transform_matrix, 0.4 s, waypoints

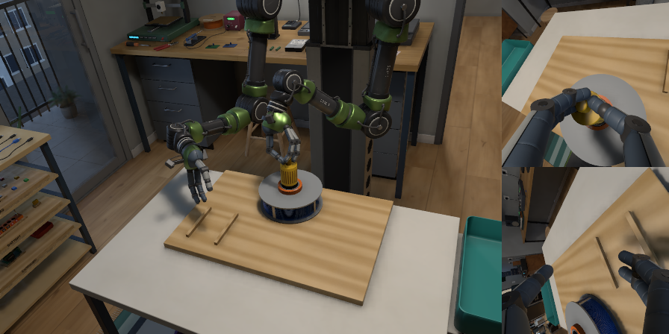R 623 -155 943, 49 60 -63, -21 -62 -75, 88, tips 0 -53 146, 12 52 147, -12 53 146. L 442 30 993, 51 49 -71, 35 -87 -35, 3, tips 0 11 145, 12 -2 144, -12 -17 147. Base. Camera 1350 529 1681, -68 -47 -56, -50 86 -12
right matrix: 0.845 -0.208 0.492 0.623 -0.502 -0.623 0.600 -0.155 0.182 -0.754 -0.631 0.943; gripper: 0.088; thumb: 0.000 -0.053 0.146; index: 0.012 0.052 0.147; middle: -0.012 0.053 0.146
left matrix: 0.787 0.349 0.509 0.442 0.068 -0.869 0.490 0.030 0.613 -0.351 -0.708 0.993; gripper: 0.003; thumb: 0.000 0.011 0.145; index: 0.012 -0.002 0.144; middle: -0.012 -0.017 0.147
base: 0.000 0.000 0.000

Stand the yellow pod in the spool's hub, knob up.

right gripper: 0.089
left matrix: 0.787 0.348 0.509 0.441 0.068 -0.869 0.490 0.029 0.613 -0.351 -0.708 0.964; gripper: 0.000; thumb: 0.000 0.005 0.142; middle: -0.012 -0.008 0.144
